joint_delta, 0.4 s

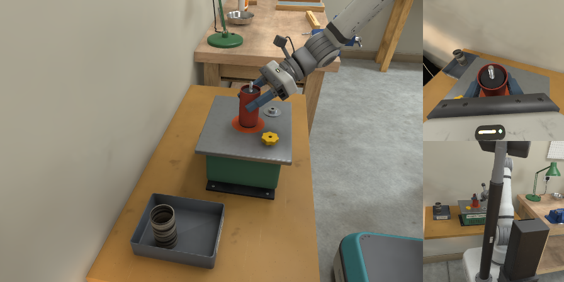R joints 9 32 114 121 34 34, 708 3 223, 78 36 -52, 42 -91 0, 52. Torso joints 492. Camera 680 694 632, 14 -77 -62, -99 -17 -1

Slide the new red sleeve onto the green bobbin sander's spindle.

R500512499514507484497
